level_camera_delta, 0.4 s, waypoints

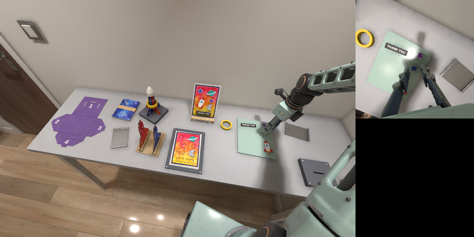R 441 640 440, -3 100 5, 86 0 51, 35. Base. Camera 694, 0 79 61, 100 0 0

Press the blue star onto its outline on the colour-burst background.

R498522500500500500500
